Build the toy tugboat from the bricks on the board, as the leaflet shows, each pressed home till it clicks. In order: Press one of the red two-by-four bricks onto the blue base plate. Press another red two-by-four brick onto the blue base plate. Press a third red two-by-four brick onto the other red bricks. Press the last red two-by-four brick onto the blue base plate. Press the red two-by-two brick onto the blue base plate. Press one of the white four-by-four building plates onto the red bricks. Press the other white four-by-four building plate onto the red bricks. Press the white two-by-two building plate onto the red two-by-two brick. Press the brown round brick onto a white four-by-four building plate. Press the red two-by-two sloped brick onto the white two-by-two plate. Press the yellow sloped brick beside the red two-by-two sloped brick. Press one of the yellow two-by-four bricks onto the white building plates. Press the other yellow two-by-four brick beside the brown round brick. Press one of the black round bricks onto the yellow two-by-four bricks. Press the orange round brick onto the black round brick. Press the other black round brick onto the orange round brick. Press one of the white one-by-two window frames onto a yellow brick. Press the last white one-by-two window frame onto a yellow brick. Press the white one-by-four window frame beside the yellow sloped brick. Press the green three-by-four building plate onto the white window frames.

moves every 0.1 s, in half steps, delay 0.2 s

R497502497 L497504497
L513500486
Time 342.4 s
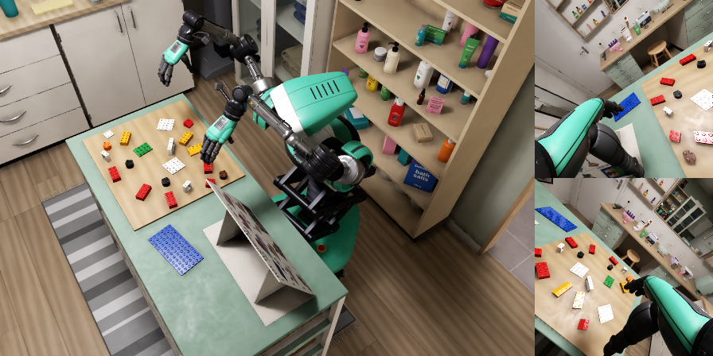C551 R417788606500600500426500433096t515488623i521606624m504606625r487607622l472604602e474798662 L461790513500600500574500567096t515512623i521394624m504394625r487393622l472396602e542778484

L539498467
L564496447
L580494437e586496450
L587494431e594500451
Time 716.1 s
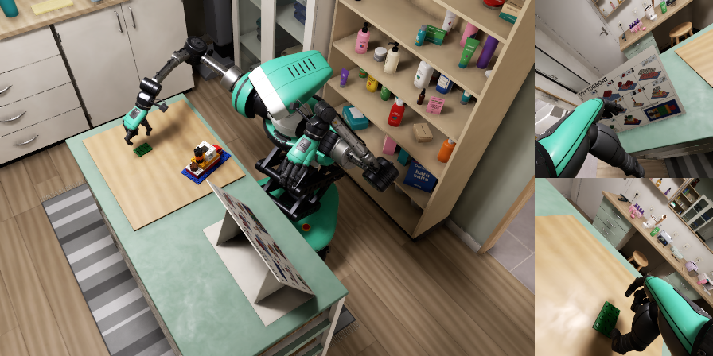C551 R378836566500600500429500430042t515508618i515586619m506544574r490540566l479539560e422801659 L525785486500600499565500576096t515512623i521394624m504394625r487393622l472396602e596801492

hold
hold
hold
hold
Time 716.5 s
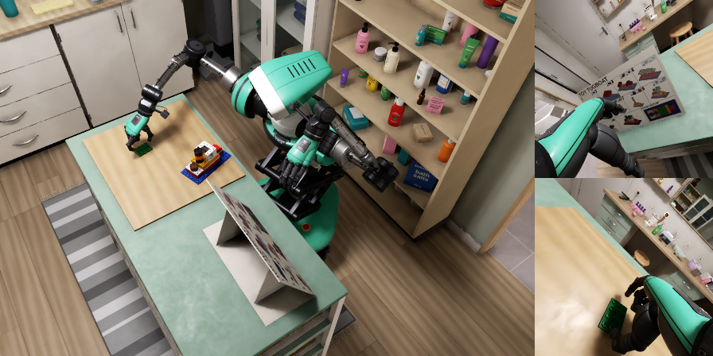C551 R378843566500600500429500429042t515508618i515586619m506544574r490540566l479539560e421804660 L525785486500600499565500576096t515512623i521394624m504394625r487393622l472396602e596801492

hold
hold
R495504497
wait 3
R496516499502502499500
R495532504502504499500
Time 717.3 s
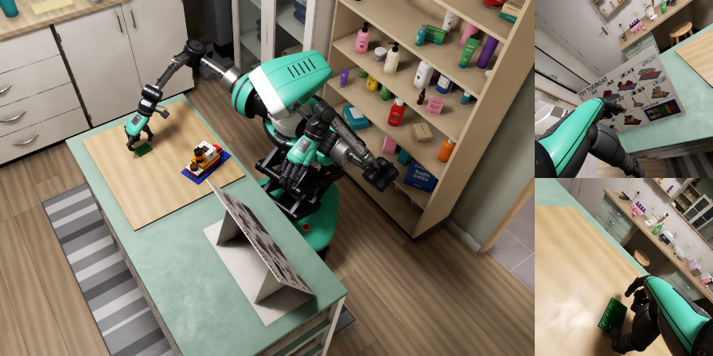C551 R378843566500600500429500429042t515508618i515586619m506544574r490540566l479539560e421804660 L525785486500600499565500576096t515512623i521394624m504394625r487393622l472396602e596801492

R494536502
R495530497
R496524495
R496516493
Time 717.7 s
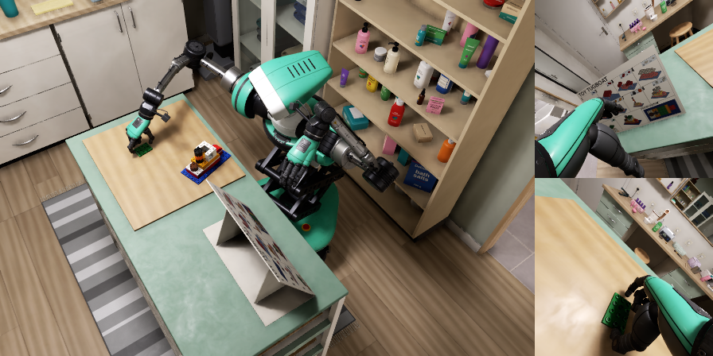C551 R378849568500600500428500430042t515508618i515586619m506544574r490540566l479539560e421806661 L525785486500600499565500576096t515512623i521394624m504394625r487393622l472396602e596801492

R495512495
hold
hold
Rt501499501 L495502497
hold
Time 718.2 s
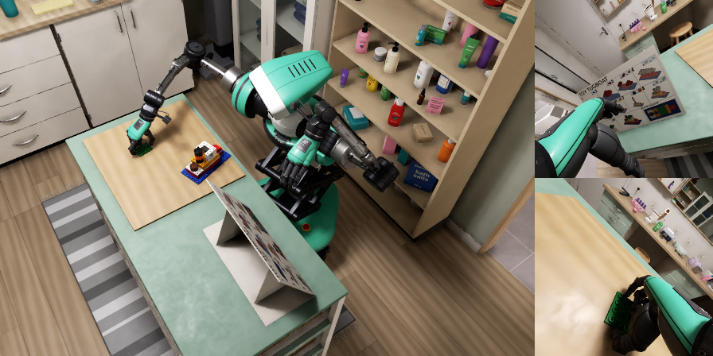C551 R378850567500600500428500430042t514508618i515586619m506544574r490540566l479539560e420807661 L526785486500600499565500576096t515512623i521394624m504394625r487393622l472396602e596801492

hold
Rt501504493i500495492
hold
Rt501505492i500495492
Rt500504503i500496503m500500499r500501499l500500499
Rt500503504m500500498r500501498l500500498
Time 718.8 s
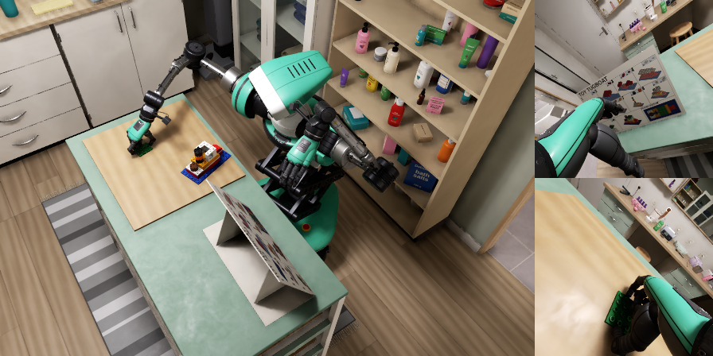C551 R378851568500600501428500430038t515511612i515583612m506544574r490540566l479539560e420807661 L525785486500600499565500576096t515512623i521394624m504394625r487393622l472396602e596801492

R496500495t500505501i501494499m500500497
R495504495t500505496i501494495r500500498l500500498
R494500493m500500498r500500498
R495496495t500507497i501494498
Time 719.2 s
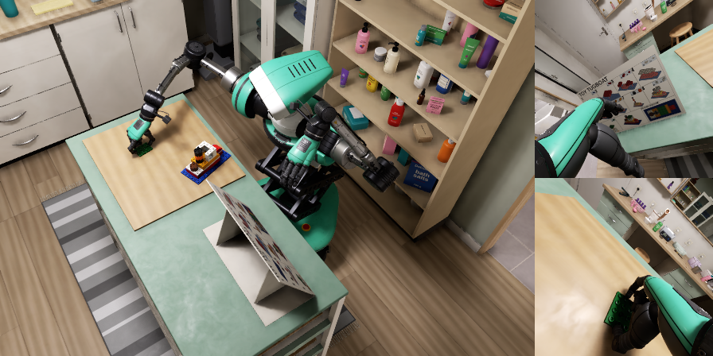C551 R378850568500600500428500430035t515513614i515581613m506544572r490541565l478539558e420807661 L525785486500600499565500576096t515512623i521394624m504394625r487393622l472396602e596801492

R495492495i501493499m500500498r500500498l501500499
R495490495t500508498i501491498l501501498
R495486495i501490498m500500498r500501498
R495488495t500509499
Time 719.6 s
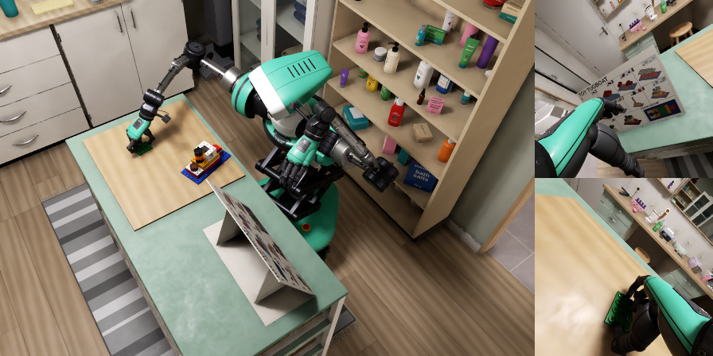C551 R378849568500600500428500430035t515513611i515582611m506544570r490541563l479539557e421807661 L525785486500600499565500576096t515512623i521394624m504394625r487393622l472396602e596801492

Rt500510499i501489498m500500498r499501498l500500499
Rt500512498m500500498l500500498
Ri502488497m500500498r500501498
Rt501513498i502487497m500500498r500501498l500501498
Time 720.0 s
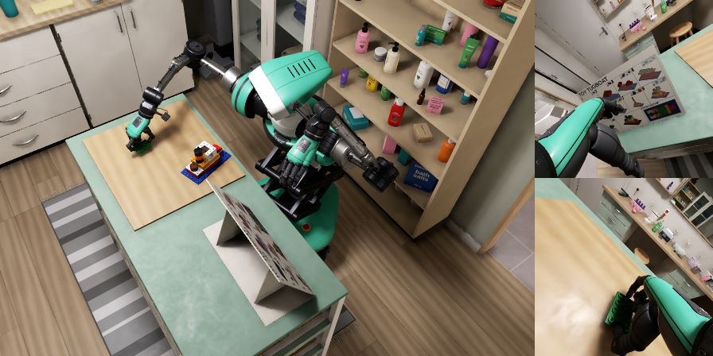C551 R378847568500600500428500430036t515512611i515581611m506544568r490541561l479540555e421806661 L525785486500600499565500576096t515512623i521394624m504394625r487393622l472396602e596801492

R496486495t501514498m500501498r500501498
R496458495t501515497i502486496m500501498l500501499
R497432497
R499416496t501516497i502485496m500500498r500501498l500500499
R501408496
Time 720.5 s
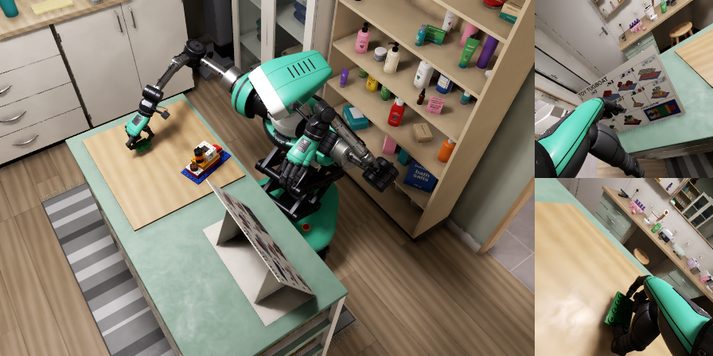C551 R378842568500600500428500430036t515512612i515581611m506545565r490543558l478541552e421804660 L525785486500600499565500576096t515512623i521394624m504394625r487393622l472396602e596801492

R503406495
R519420493500488500500
R540440487500468500500
R564464483499448498500
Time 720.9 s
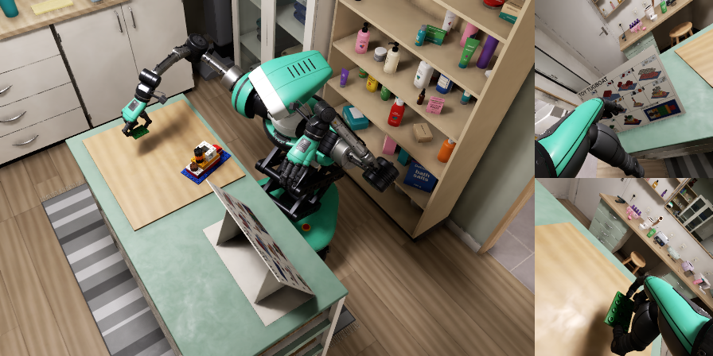C551 R378823568500600500428500431036t516512612i515581611m506545563r490543556l478541551e424795657 L525785486500600499565500576096t515512623i521394624m504394625r487393622l472396602e596801492

R581482478501436498500
R591494475502430499500
R595498474501430498500
R595498476499430498500
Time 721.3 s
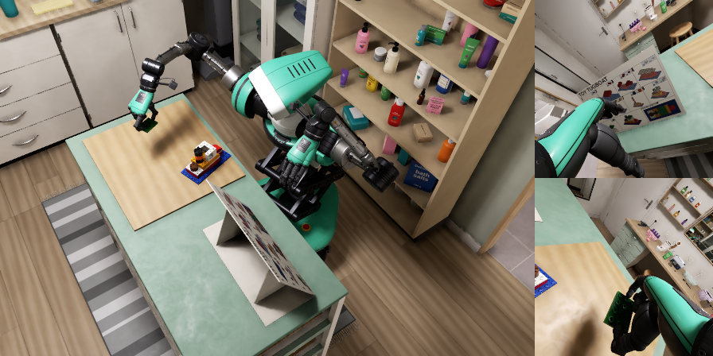C551 R392813565500600500456500410036t516512612i515581611m506545563r490543556l478541551e424794658 L525785486500600499565500576096t515512623i521394624m504394625r487393622l472396602e596801492

R595498476499428498500
R595498474501428498500
R595498474501428498500
R596498474501428496500
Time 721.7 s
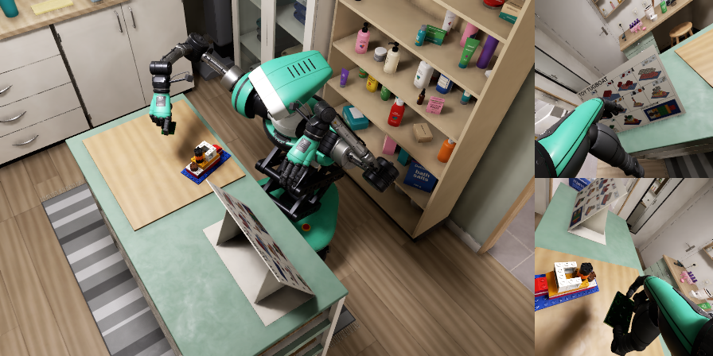C551 R413812560499600500507500400036t516512612i515581611m506545563r490543556l478541551e423794656 L525785486500600499565500576096t515512623i521394624m504394625r487393622l472396602e596801492

R595498474501430496500
R585508479501434498500
R569524481501444498500
R548538485501462496500
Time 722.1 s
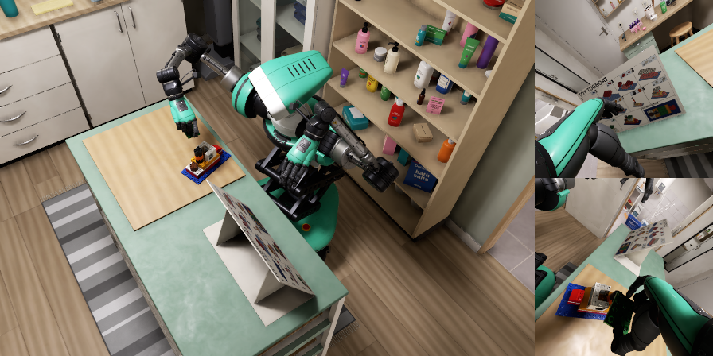C551 R434810555499600500557501418036t516512612i515581611m506545563r490543556l478541551e422789647 L525785486500600499565500576096t515512623i521394624m504394625r487393622l472396602e596801492

R524546489499482498500
R509538493499496498500
R501520498
hold
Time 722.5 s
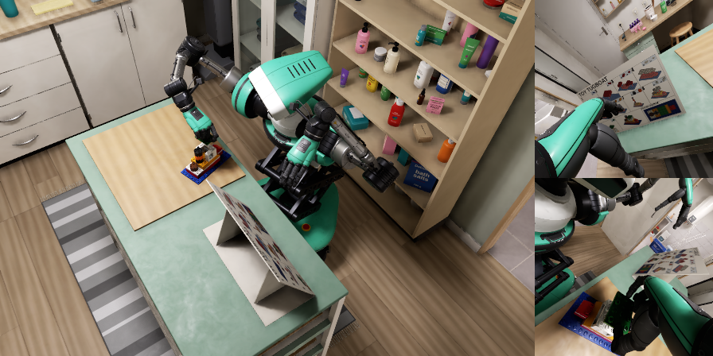C551 R445817552499600500579501438036t516512612i515581611m506545563r490543556l478541551e421789641 L525785486500600499565500576096t515512623i521394624m504394625r487393622l472396602e596801492

hold
hold
hold
R495518495502498501500
R492534492505498503500
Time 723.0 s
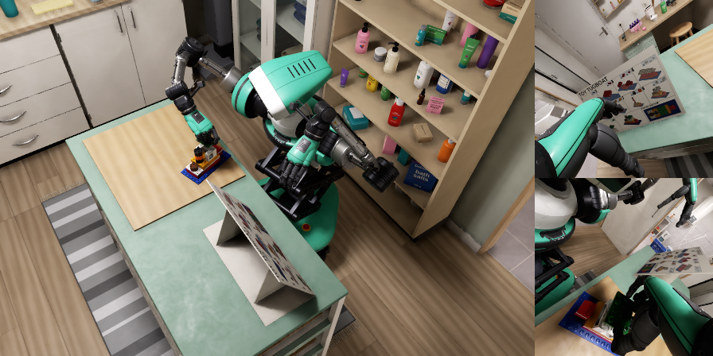C551 R446819552500600500578500438036t516512612i515581611m506545563r490543556l478541551e421789641 L525785486500600499565500576096t515512623i521394624m504394625r487393622l472396602e596801492

R493538491
R493530491
R496520495
R499514496
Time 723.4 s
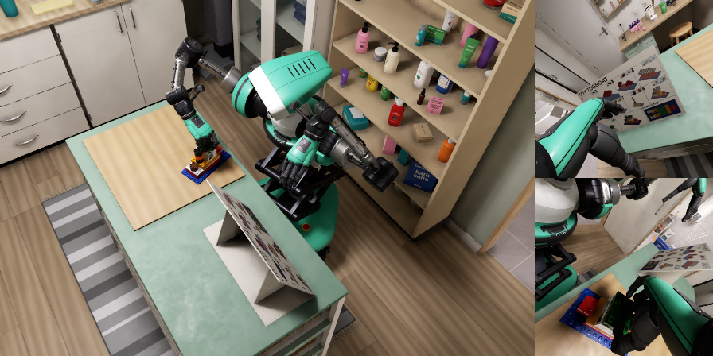C551 R445825552499600503579503439036t516512612i515581611m506545563r490543556l478541551e420790640 L525785486500600499565500576096t515512623i521394624m504394625r487393622l472396602e596801492

R499510496
R497506497
hold
hold
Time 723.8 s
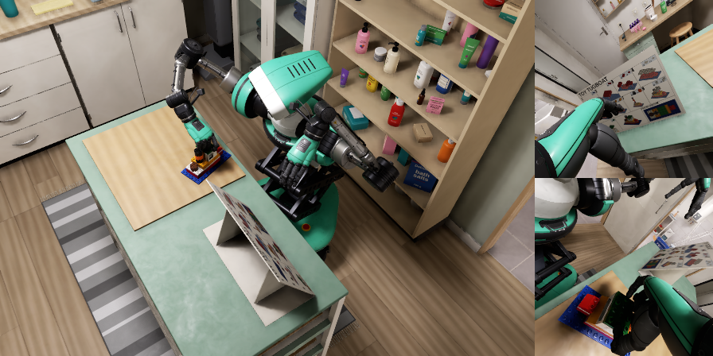C551 R445827551499600502579502439036t515512612i515581611m506545563r490543556l478541551e419791640 L525785486500600499565500576096t515512623i521394624m504394625r487393622l472396602e596801492

hold
R498504499t500515497l500501499
hold
R497504497
R496504495
hold
R498506494
R498516494
R497528497
R497536497i501487497
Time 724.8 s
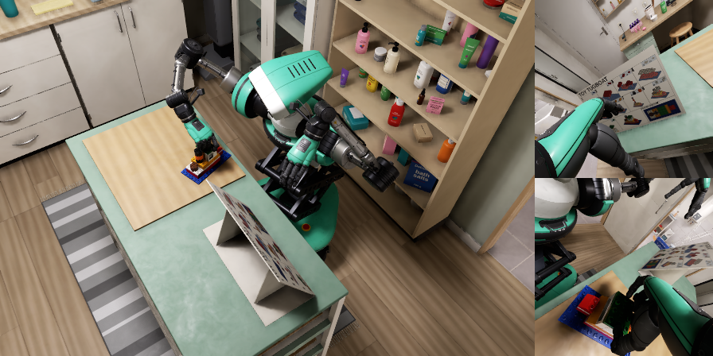C551 R445827551499600502579502439036t516512612i516581611m506545563r490543556l478542551e419791640 L525785486500600499565500576096t515512623i521394624m504394625r487393622l472396602e596801492

R497542497
R497540497t501515498
Rt501513499i502488499
Rt501509500i501492500l501499501
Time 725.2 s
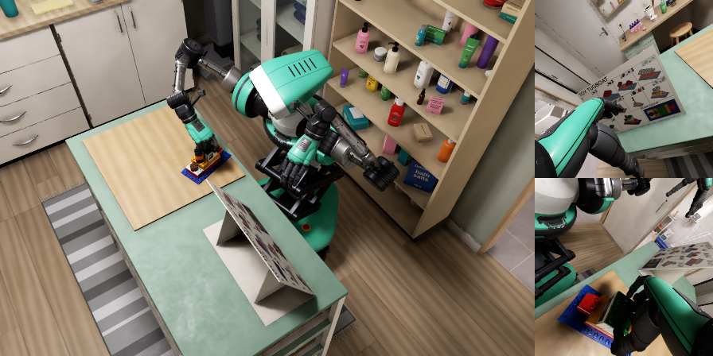C551 R445829551498600501579502438037t515511610i515581610m506545563r490543556l478542551e419791641 L526785487500600499565501576096t515512623i521394624m504394625r487393622l472396602e596800492

Rt500507501i500495501m500500501r500499501
Rm500500502r500499502l501499502
hold
Rt500506501
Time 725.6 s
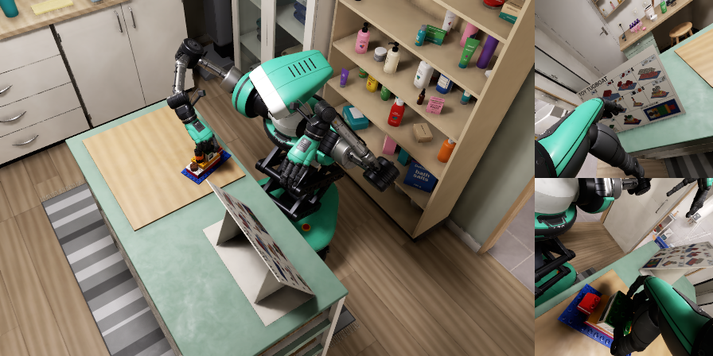C551 R445829551498600501579503438037t515511609i515581609m506545563r490543556l478541551e419791641 L526785486500600499565500576096t515512623i521394624m504394625r487393622l472396602e596801492

Rt500505501i500495501
R496532495t500504501i500497501m500500501
R496518495t500501501i500499501m500500501
R496502495t500499501i500500501m500500499
R496496495t500498502i500501503m500500499
